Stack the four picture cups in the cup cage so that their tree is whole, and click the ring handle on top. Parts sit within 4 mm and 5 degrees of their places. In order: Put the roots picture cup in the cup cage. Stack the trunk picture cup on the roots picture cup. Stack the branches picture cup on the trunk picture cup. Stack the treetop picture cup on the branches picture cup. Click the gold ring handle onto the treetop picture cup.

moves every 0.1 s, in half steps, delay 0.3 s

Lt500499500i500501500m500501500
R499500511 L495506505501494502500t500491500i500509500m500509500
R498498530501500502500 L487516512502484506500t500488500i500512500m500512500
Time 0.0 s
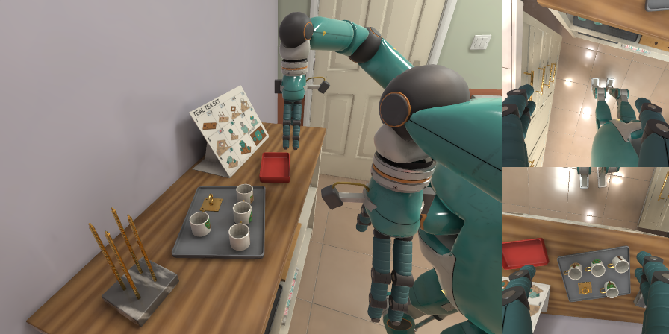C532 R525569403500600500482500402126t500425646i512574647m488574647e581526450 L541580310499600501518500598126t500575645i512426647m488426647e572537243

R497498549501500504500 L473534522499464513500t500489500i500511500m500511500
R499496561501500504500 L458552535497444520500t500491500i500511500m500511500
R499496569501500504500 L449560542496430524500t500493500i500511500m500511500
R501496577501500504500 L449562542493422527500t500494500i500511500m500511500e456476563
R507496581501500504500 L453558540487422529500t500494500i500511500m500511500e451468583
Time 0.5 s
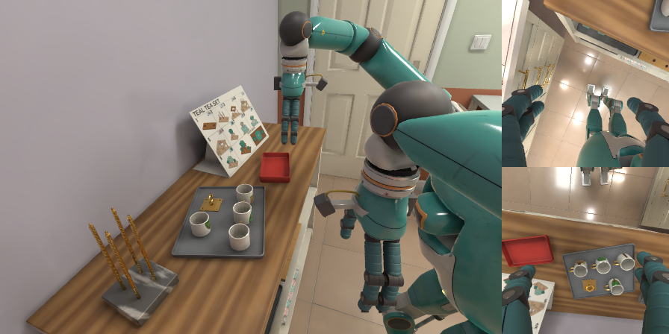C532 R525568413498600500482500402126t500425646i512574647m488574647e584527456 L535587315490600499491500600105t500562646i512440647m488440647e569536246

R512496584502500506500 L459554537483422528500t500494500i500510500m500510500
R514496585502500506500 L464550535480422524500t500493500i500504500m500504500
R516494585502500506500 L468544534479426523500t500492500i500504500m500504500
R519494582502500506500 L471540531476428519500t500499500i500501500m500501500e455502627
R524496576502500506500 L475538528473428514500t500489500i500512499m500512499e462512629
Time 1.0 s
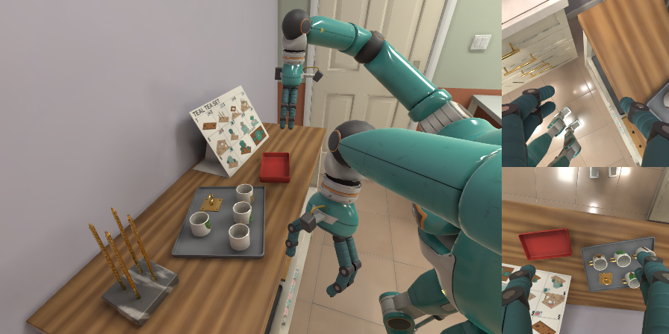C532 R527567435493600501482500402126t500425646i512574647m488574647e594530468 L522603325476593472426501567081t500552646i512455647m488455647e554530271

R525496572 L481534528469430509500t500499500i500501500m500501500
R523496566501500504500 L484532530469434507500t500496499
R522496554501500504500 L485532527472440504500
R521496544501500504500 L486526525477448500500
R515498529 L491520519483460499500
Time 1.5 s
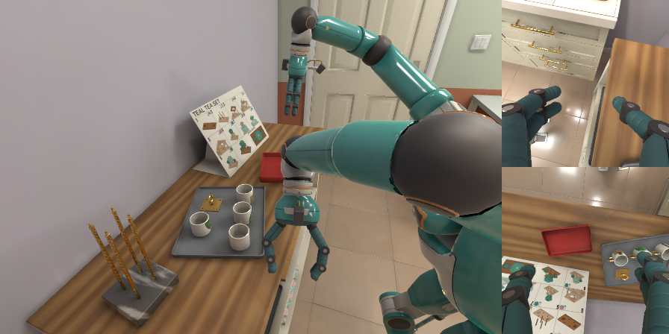C532 R533566456488599502482500402126t500425646i512574647m488574647e605535478 L516613332497578438400501506069t500545646i512459647m488459647e543536305

L494514514489476499500
L496508507494488500500
hold
hold
L500500500
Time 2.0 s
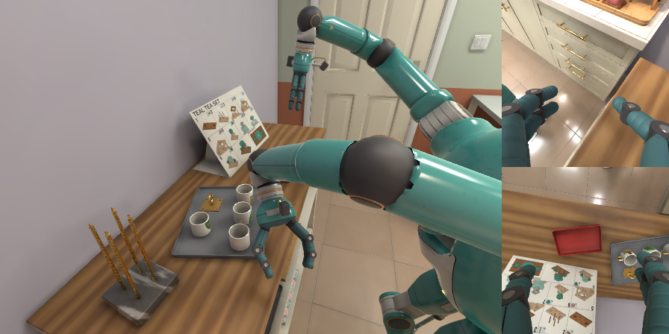C532 R536565463486599502482500402126t500425646i512574647m488574647e610537481 L515618337520568430404500473070t500544645i512457647m488457647e540549320

B502498497
B509493489
B517485478
L495502506499500498500 B525478467
B532473459
B536469453
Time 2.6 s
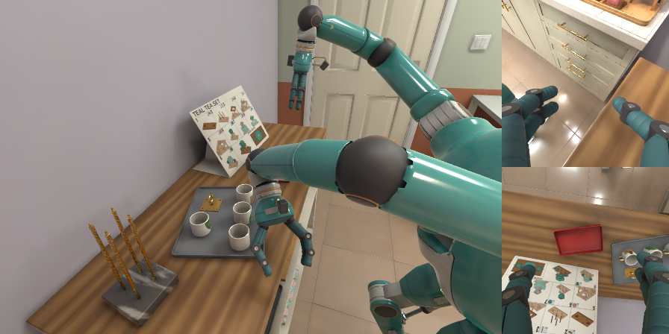C532 R537565467486599503480500402126t500425646i512574647m488574647e611537486 L513618341518569429403499475070t500544645i512457647m488457647e536549327

B538466450
B538465449
B536467451
B533470455
B528475462
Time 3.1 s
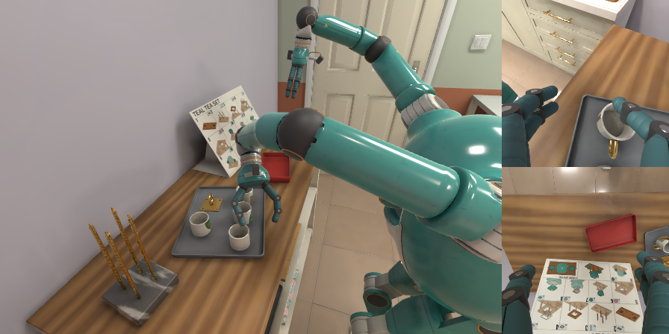C532 R542565504487599505464500407126t500425646i512574647m488574647e620537511 L497618385506568427400500492070t500544645i512457647m488457647e517549368

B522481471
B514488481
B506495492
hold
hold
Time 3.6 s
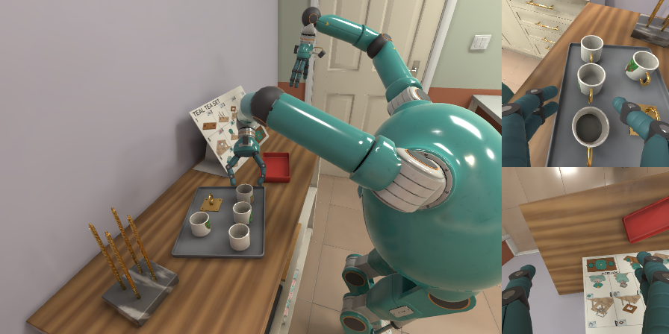C532 R553566535488599506450499413126t500425646i512574647m488574647e629537528 L491618423495568427400500507070t500544645i512457647m488457647e509549400

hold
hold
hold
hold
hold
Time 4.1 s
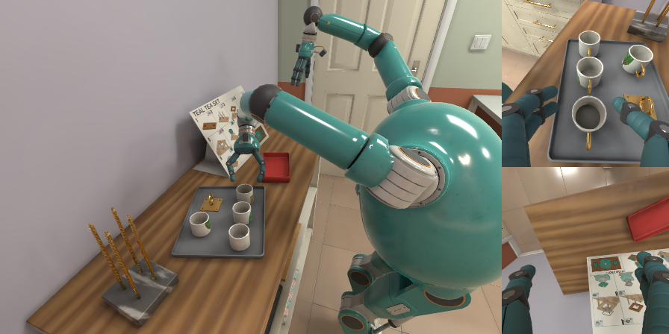C532 R554565535488599507450500413126t500425646i512574647m488574647e629537528 L491618424495568427400500507070t500544645i512457647m488457647e509549400

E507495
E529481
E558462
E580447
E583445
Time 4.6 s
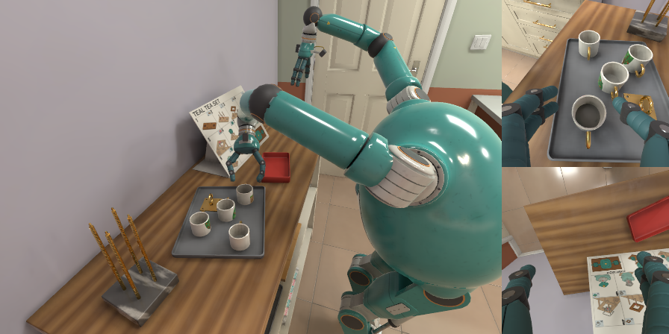C532 R554565535488599507450500413126t500425646i512574647m488574647e629537528 L491618424495568427400500507070t500544645i512457647m488457647e509549400

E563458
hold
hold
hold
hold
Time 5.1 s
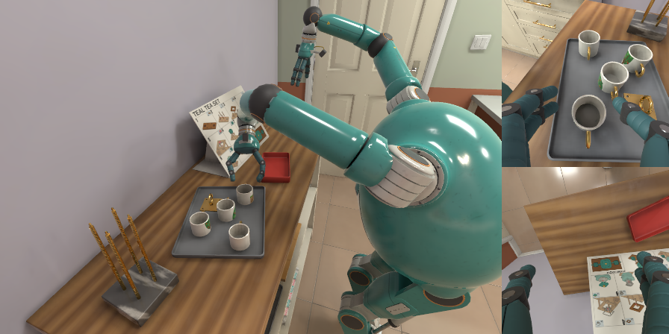C532 R554565535488599507450500413126t500425646i512574647m488574647e629537528 L491618424495568427400500507070t500544645i512457647m488457647e509549400

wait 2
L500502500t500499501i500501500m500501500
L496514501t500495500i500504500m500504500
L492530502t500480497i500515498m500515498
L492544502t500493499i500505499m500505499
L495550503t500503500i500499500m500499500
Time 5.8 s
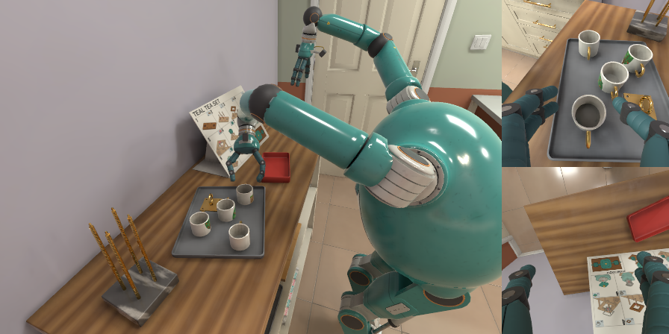C532 R554565535488599507450500413126t500425646i512574647m488574647e629537528 L491618424495568427400500507070t500544646i512457647m488457647e509550400

L498546500
L500536500
L500524500t500503500i500498500m500498500
L500514500t500501500
hold
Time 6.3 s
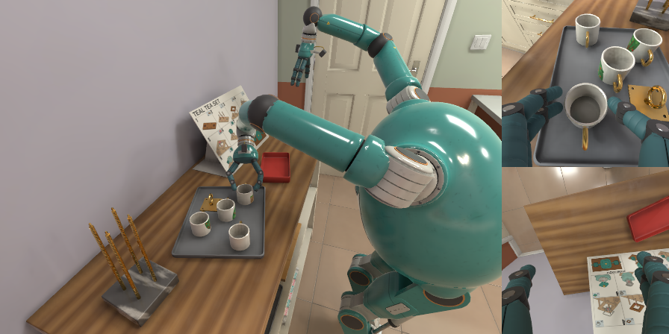C532 R554566536488599507450500413126t500425646i512574647m488574647e629537528 L489630425495568427400500507062t500540645i512461647m488461647e507558403

hold
hold
Lt500495500i500505500m500505500
hold
Lt500495500i500505500m500505500
Lt500500501i500505500m500505500
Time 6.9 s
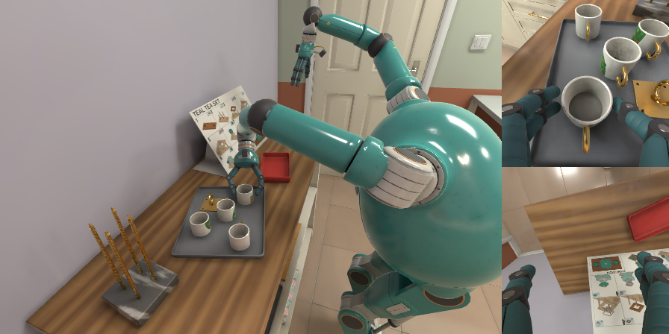C532 R554565535488599507450500413126t500425646i512574647m488574647e629537528 L489633425495568427400500507063t500541645i512460647m488460647e507559403

Lt500501500i500505500m500505500
Li500505500m500505500
Li500505500m500501500
Lt500496500i500501500m500501500
Lt500491499i500502499m500503499
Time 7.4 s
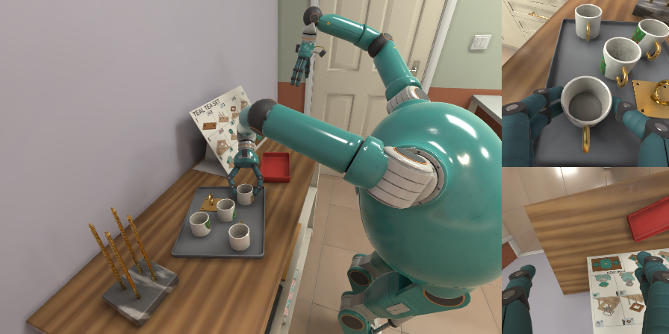C532 R554565535488599507450500413126t500425646i512574647m488574647e629537528 L489633425495568427400500507055t500539646i512467647m488467647e507559403

Lt500488499i500504499m500506499
Li500505499
Li500508499m500508499
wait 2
L500486500
L496468501
L482450500500506500500
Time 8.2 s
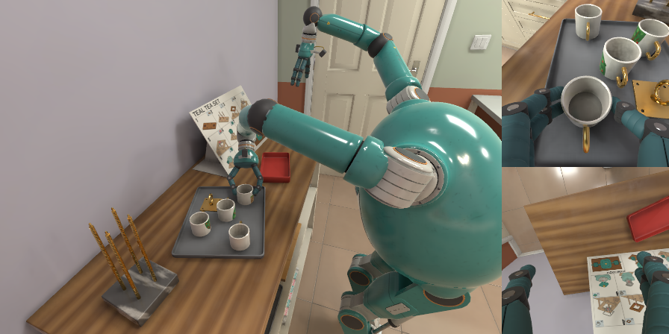C532 R554565535488599507450500413126t500425646i512574647m488574647e629537528 L489633425495568427400500507052t500537646i512468647m488468647e507559403

L465440497500512500500
L446426487500518500500
L435418471500520500500
L431414453500518500500
L437416442500516500500
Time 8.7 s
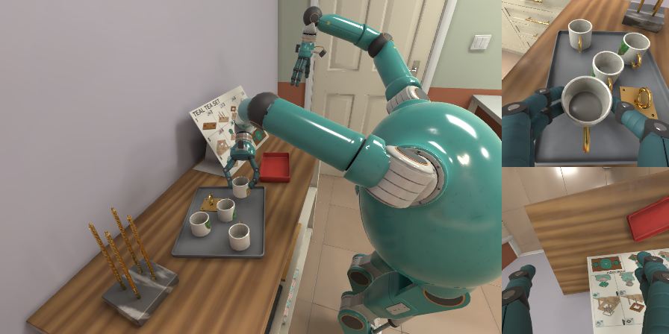C532 R554565535488599507450500413126t500425646i512574647m488574647e629537528 L484621424490568428401500514052t500537646i512468647m488468647e507551399

L441420433500514500500
L446422428500512500500e500446433
L447426421498512500500
L450430417498512500500
L451436412500510500500
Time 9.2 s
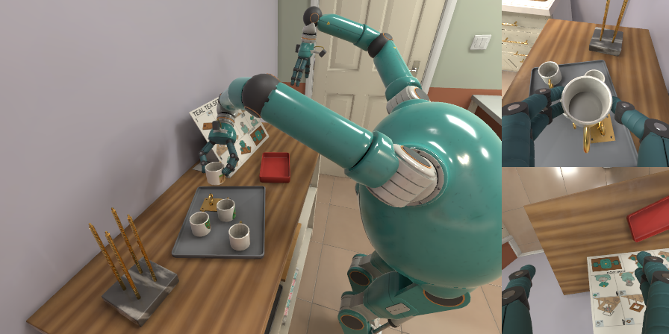C532 R554565535488599507450500413126t500425646i512574647m488574647e629537528 L466598409479569430404500529052t500537646i512468647m488468647e506536382

L450438410500510500500
L452444408500508500500
L453448404500508500500
L451454402498508500500
L448460401498508502500
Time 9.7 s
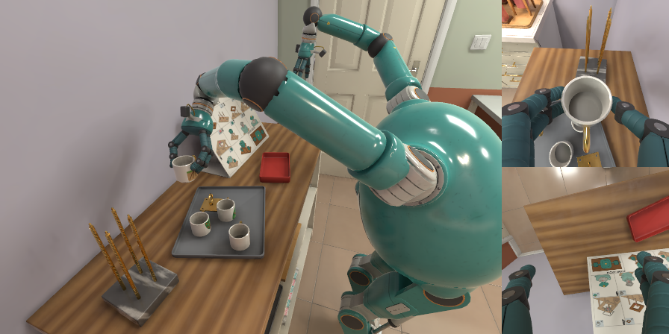C532 R554565535488599507450500413126t500425646i512574647m488574647e629537528 L451579385472569433408500539052t500537646i512468647m488468647e506528359

L446470399500506502500
L446478399500506500500e496526433
L450488408498506500500e492532442
L455498422498504500500
L468500447
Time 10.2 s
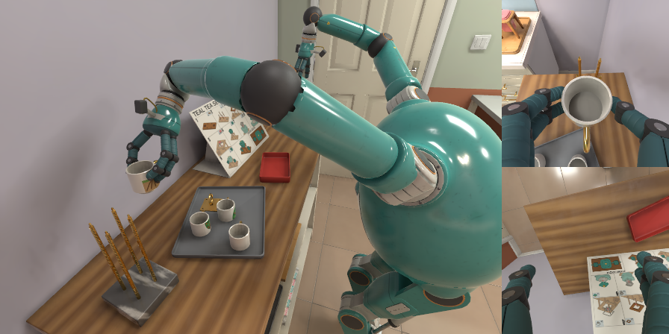C532 R554565535488599507450500413126t500425646i512574647m488574647e629537528 L437569357467569435411500545052t500537646i512468647m488468647e507530339

L482502471
L491500488
hold
hold
hold
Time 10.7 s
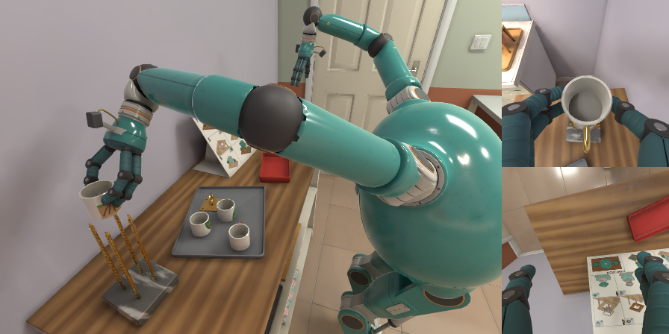C532 R554566536488599507450500413126t500425646i512574647m488574647e629537528 L428568341466568435412500547052t500537646i512468647m488468647e506534333

L502504502502504502500
L504512501502506502500
L504522499
L502530500500502500500
L500538502e491522488
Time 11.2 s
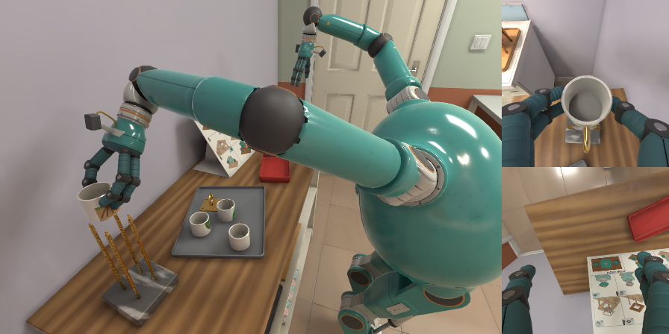C532 R554565535488599507450500413126t500425646i512574647m488574647e629537528 L428569342464569437413499549052t500537646i512468647m488468647e507534331

L500542502
L500560498
L500578500
L500596500
L500608500
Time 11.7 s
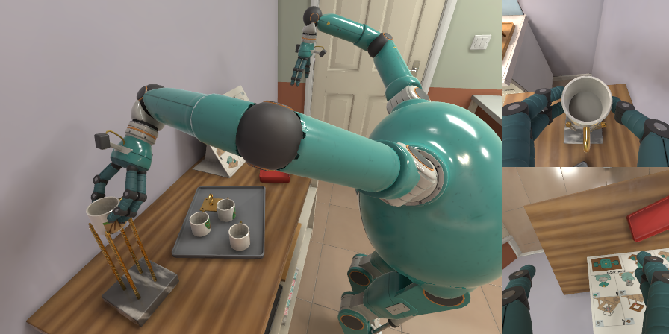C532 R554565535488599507450500413126t500425646i512574647m488574647e629537528 L428581342463568437413499550052t500537646i512468647m488468647e505539328

L500614500
L500612500
L502600500
L502582502
L500558500
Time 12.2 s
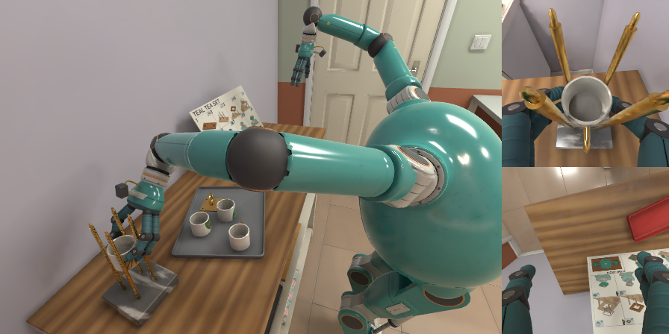C532 R554565535488599507450500413126t500425646i512574647m488574647e629537528 L428611342463568437413499550052t500537646i512468647m488468647e500549329

L500538500
L500520500
L500510500
hold
hold
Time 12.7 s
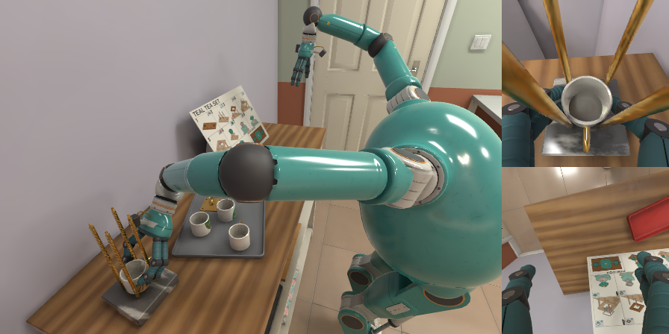C532 R554565535488599507450500413126t500425646i512574647m488574647e629537528 L428626342463568437413499550052t500537646i512468647m488468647e498554331

Lt500493499i500505499m500506499
Lt500498500i500502500m500502500
Lt500501500i500499500m500499500
Lt500502500i500498500m500498500
Lt500503500i500496500m500496500
Lt500504500i500495500m500495500
Lt500506500i500492500m500492500
Lt500503500
hold
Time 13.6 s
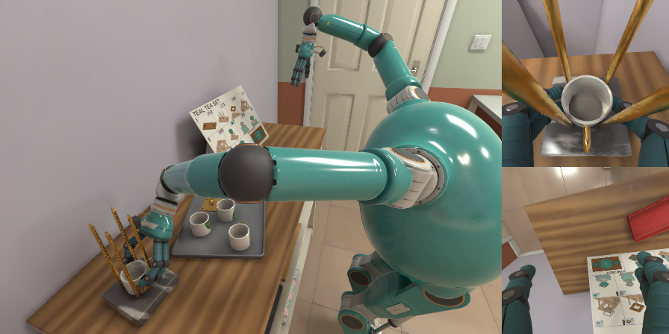C532 R554566535488599507450500413126t500425646i512574647m488574647e629537528 L428626342463569437413499550059t500541646i512464647m488464647e497554331

hold
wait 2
L506492511
L516480525
L526462548
L538450564500498500500
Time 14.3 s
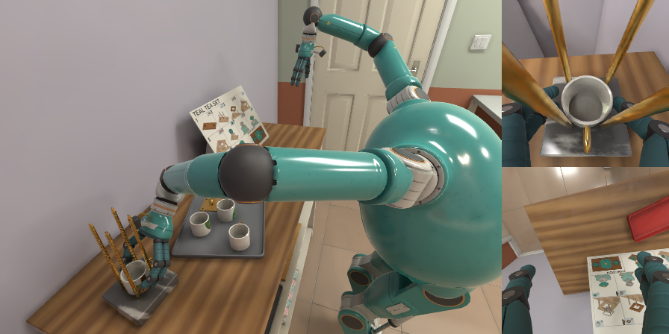C532 R554565535488599507450500413126t500425646i512574647m488574647e629537528 L428626342463569437413499550068t500544646i512458647m488458647e498554331

L554460562500490500500
L569478555500480500500
L586490549500474498500
L600494548500474498500
L606496547498474500500e499484535
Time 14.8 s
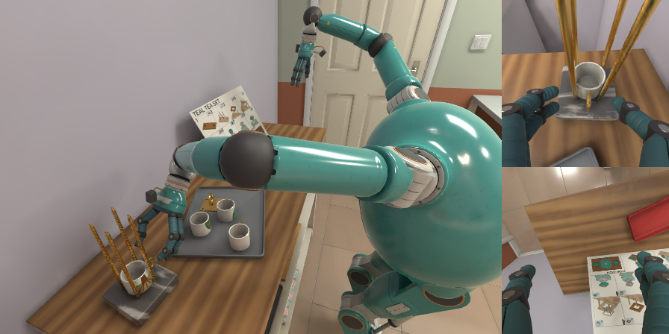C532 R554565536488599507450500413126t500425646i512574647m488574647e629537528 L439617356466569436411499546068t500544646i512458647m488458647e498549336

L608500547498474500500e501476545
L609506542500474498500e503476542
L606508539500474498500
L591514532500476498500
L570516522500480498500
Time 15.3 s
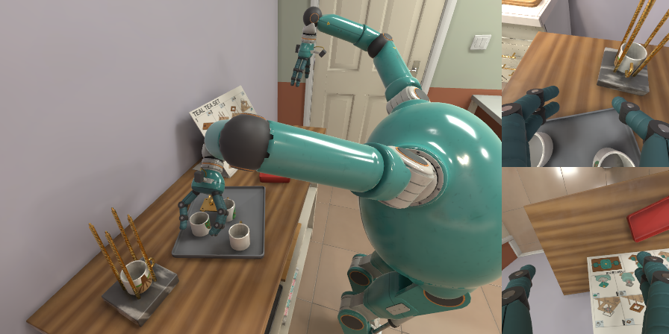C532 R554565536488599507450500413126t500425646i512574647m488574647e629537528 L468616369482568429403499523068t500544646i512458647m488458647e498545346

L541512512502488498500
L516508507502494498500
hold
L500502500500500500500
hold
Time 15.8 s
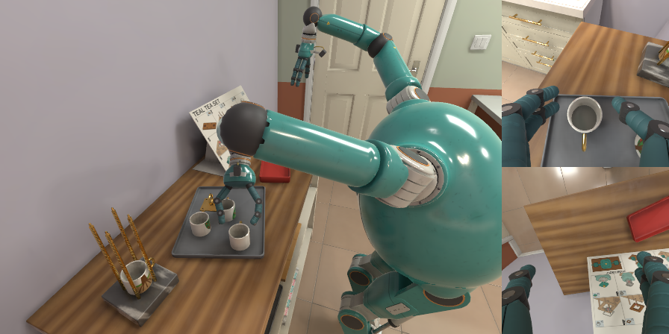C532 R554566536488599507450500413126t500425646i512574647m488574647e629537528 L487618375495568427400500507068t500544646i512458647m488458647e497545352

hold
L497514503
L495530505t500496500i500503500m500503500
L497542503t500498500i500501500m500501500
L498546502t500497500i500503500m500503500
